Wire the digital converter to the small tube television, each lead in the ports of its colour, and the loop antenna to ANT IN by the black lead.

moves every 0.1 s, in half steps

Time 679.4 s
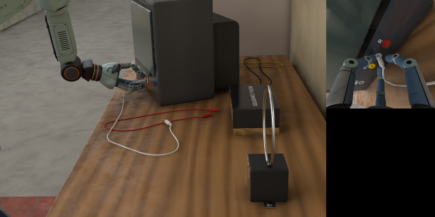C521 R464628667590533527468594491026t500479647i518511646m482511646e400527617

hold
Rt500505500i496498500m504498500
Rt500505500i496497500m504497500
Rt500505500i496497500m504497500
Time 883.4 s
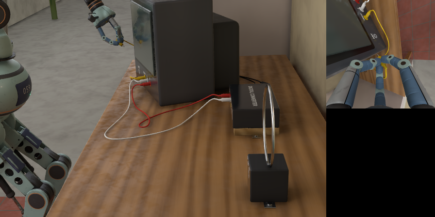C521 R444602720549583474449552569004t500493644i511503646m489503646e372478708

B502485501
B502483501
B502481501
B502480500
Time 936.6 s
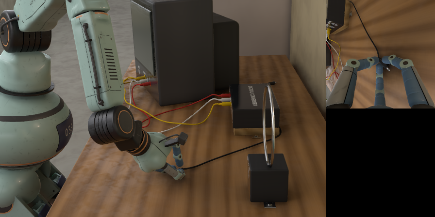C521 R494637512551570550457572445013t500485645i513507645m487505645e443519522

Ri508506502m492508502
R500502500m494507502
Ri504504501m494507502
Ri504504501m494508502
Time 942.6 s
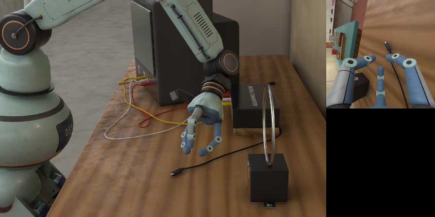C521 R505627520461560430531580551028t500478646i519511647m481511646e475521574

R508512523493536506500
R508512523497532505500
R505508521499526504500
R504504516499516504500
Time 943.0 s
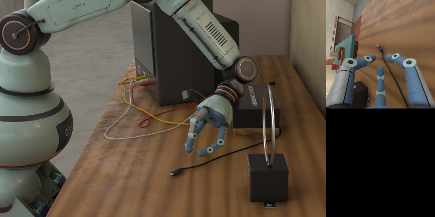C521 R506629525445556439538583541028t500478646i519511647m481511646e480532574

R501502506
hold
hold
R483504480500502498500
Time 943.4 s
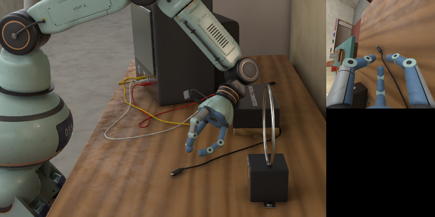C521 R506630525443556439538583541028t500478646i519511647m481511646e480533574

R466506461500504498500
R454508450500504500500
R454512450500504500500
R467516465
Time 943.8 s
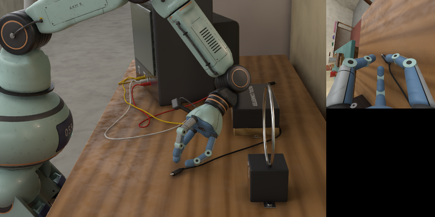C521 R496632515442556441540583539028t500478646i519511647m481511646e478531568

R483520482
R494522493
R498522499
R500514500
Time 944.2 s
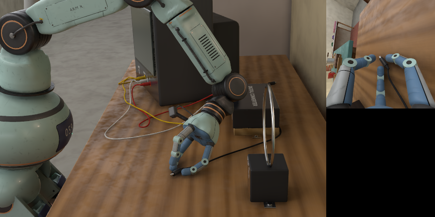C521 R495636513442556441540583539027t500478646i519510646m481510646e478534566

R500506500
hold
Rm499502500
hold
R500504500i501503501
R500508500t500505501i495500501m504499501
Rt500511500i490497500m509496501
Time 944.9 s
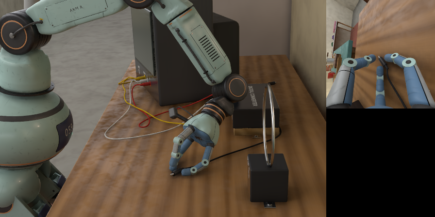C521 R495637513442556441540583539025t500479647i518507646m481508646e479534566

Rm510497501
Rt500504498i494500498m505500498
Rt500505497i491497496m508498496
Rt500507497i489495494m511496494
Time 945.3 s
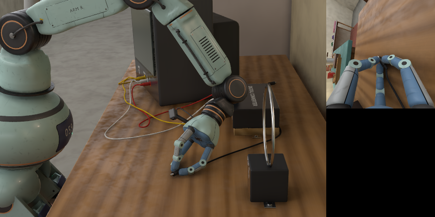C521 R495637513442556441540583539009t500489645i511505646m487505646e479535566

hold
Rt500503498i490497495
hold
R500496500
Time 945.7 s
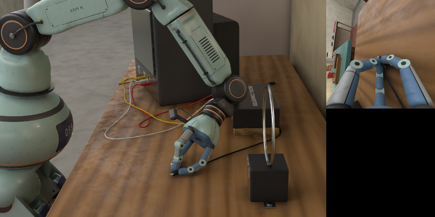C521 R495638513442556441540583539004t500493643i511503645m488503646e479535566

R500490500t500502499m510498495
R500482500
R500476500
R500470500i489497495
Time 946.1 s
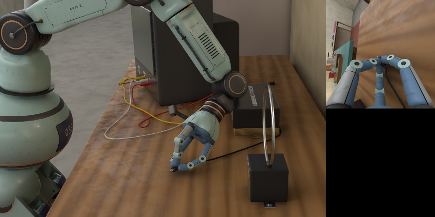C521 R495635513442556441540583539004t500493643i511503645m488503645e478532566

R500468500
R500470500
R500472500t500501500
R500482500
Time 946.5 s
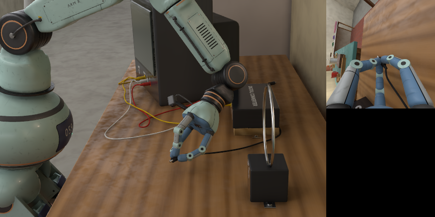C521 R495628513442556441540583539004t500493643i510503645m488503645e476527566

hold
hold
hold
R504482499505494497500m511499495
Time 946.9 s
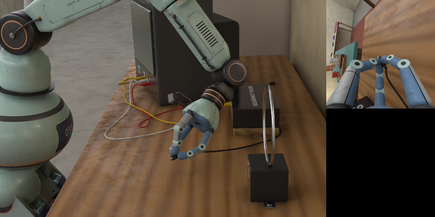C521 R495627513442556441540583540004t500493644i510503645m488503645e476526567

R506466499511486493500
R508464500516478488500
R511474501517474487500
R512480505519470487500i489497494
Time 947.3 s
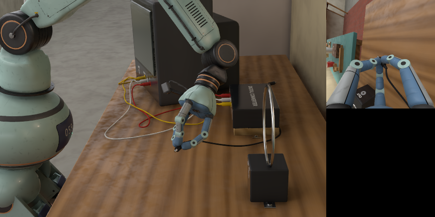C521 R498620513457567440538574556004t500493644i510503646m488504645e470514568

R510484508519470487500
R509486510520468489500
R509490512518468491500
R510494514516468492500
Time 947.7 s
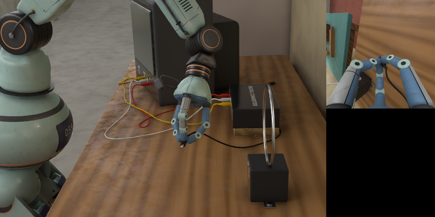C521 R500618516477578442528562573004t500493644i510503645m488504645e462503569

R508496516519468493500
R507498519517468494500
R509498520515466494500
R509498520516464496500
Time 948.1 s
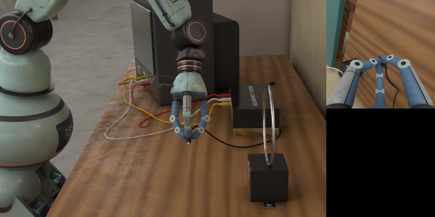C521 R503618520495586449510552585004t500493644i510503645m488504645e456496570

R509500520516466496500
R509500520513466495500
R509500520511464495500
R509502520512464497500i489498494
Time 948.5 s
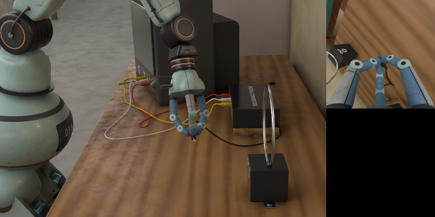C521 R505618525510590458488543589004t500493644i510503645m488504645e452492571

R511500520509464496500
R511500520507464496500
R509500520507464496500
R509500520507464494500
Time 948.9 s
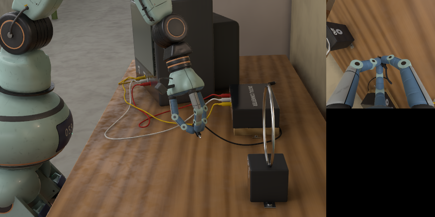C521 R508618530523592467465539585004t500493644i510503645m488504645e448489570

R511500520504462493500
R511500518502462493500
R511498518502464493500
R508498515500474494500
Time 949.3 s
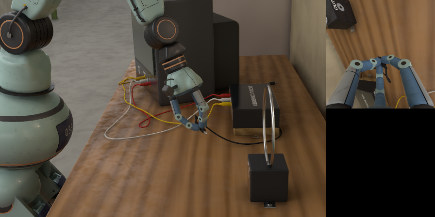C521 R511618534535591477446540574004t500493644i510503645m488504645e446488570

R504498507499482496500
R505498505499486496500
R504500507501488498500
R502500508501488498500
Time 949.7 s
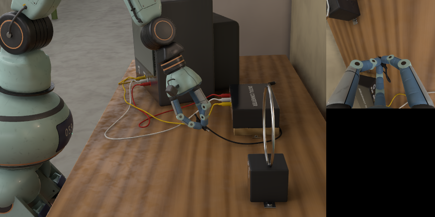C521 R512618535540590480439542568004t500493644i510503645m488504645e446487569

R502498510501484498500
R507496513499474494500
R510494514496466491500
R510494516495464489500
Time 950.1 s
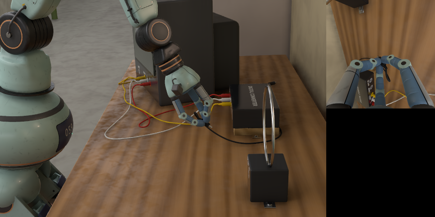C521 R513616538548587487429547553004t500493644i510503645m488504645e445487569

R510494516495464487500
R508494516493466487500
R508492516492466485500i488498495
R506492517492466485500
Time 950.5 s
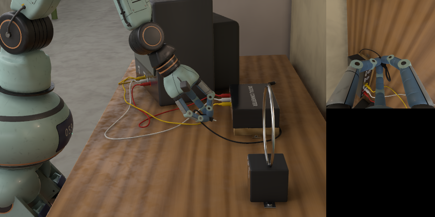C521 R516615542558581496423556531004t500493644i511503645m488504645e444487567

R504492517492466485500
R505494519492466484500i488498494
R505496521492466484500
R509496520494468483500
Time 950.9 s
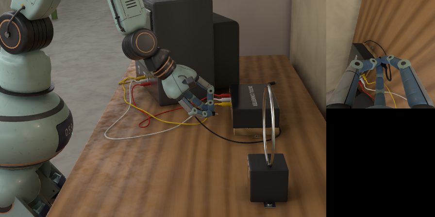C521 R517613547567574507426566508004t500493644i510503645m488504645e445488565

R513496519496468483500
R517498518500466482500
R520498516500466482500
R520498514500466482500
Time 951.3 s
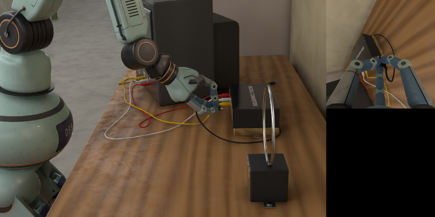C521 R521612551572565523436576489004t500493644i510503645m488504645e447492560

R520496514501466481500
R519496512502466483500
R515498511502466483500
R514502513502466483500
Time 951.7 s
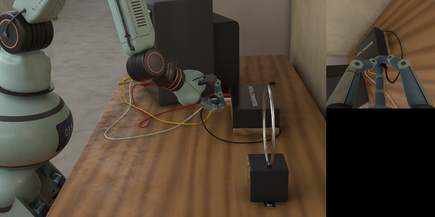C521 R525611555572555543451583475004t500493644i510503645m488504645e451498554

R514506515502468485500
R517512518503476489500
R515514519502484491500
R509508512
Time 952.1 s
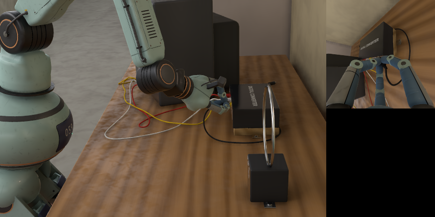C521 R528614559568549555461587469004t500493644i510503645m488504645e456505551

hold
Rm511499495
hold
R505502503
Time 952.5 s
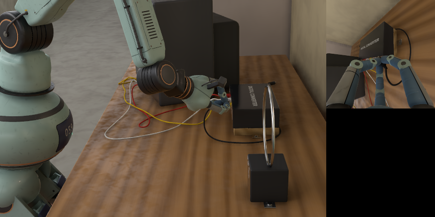C521 R528614559568549555462587470004t500493644i510503645m488504645e456505550

R517504512
R527506518
R528506520498500500500
R523508517
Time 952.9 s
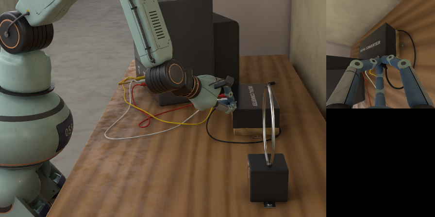C521 R533615562568550554461587469004t500493644i510503645m488504645e458506553

R518510514
R513512509
R505510505
R500508500
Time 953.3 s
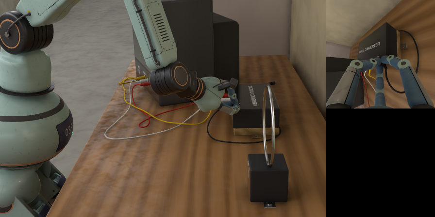C521 R535617564568550554461587469004t500493644i510503645m488504645e461508553

R500508498503500497500
R500508500505500495500
R500508500508498490500
R498510499511498487500t501500500m512500495
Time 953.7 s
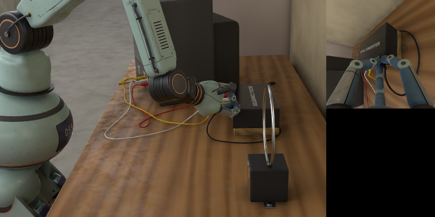C521 R535618564569545556465589472004t500493644i510502645m488503645e462511551

R498512499511498487500
R498512499511498487500
R500512498511498487500m511501495
R500512500510498489500i493500497m506500497
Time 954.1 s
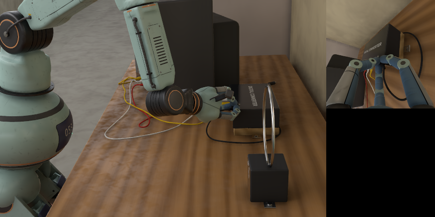C521 R535619564573531561476595480005t500491645i511500645m488501645e464518547

R500512500506498492500t500501500i499501500m501501500
R500512500t500499499i501502500m499502500
R498512500t500498499i503503500m498504500
R498510500i502503500m499503500
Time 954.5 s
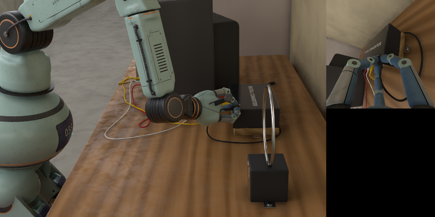C521 R535620564573528562479596482012t500485645i513502645m486502644e465521546

R500510500m499504501
Rt500504499
R500506502t500505498
R500506502t500506498
Rt500507497
Rt500508497
